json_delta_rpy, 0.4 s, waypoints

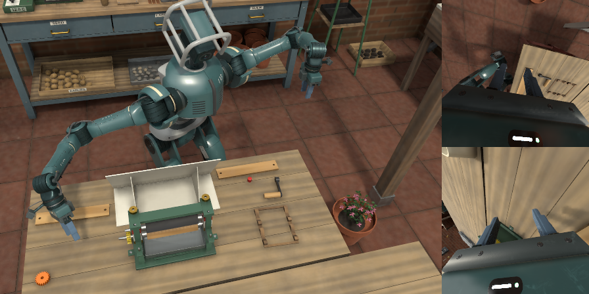R 201 -721 119, 56 -4 -83, -83 -3 -56, 69. L 376 330 315, 0 0 -100, 87 -49 0, 38. Base. Camera 1053 -898 1372, -47 50 -73, 69 72 5

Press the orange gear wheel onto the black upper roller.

{"right": {"position": {"x": 5.2, "y": -85.5, "z": -44.2}, "rotation": {"roll": -25.1, "pitch": 20.5, "yaw": -13.0}}, "left": {"position": {"x": 0.0, "y": -0.3, "z": 0.1}}, "base": {"forward": 0.1, "left": 0.1, "turn_left": 0.0}}
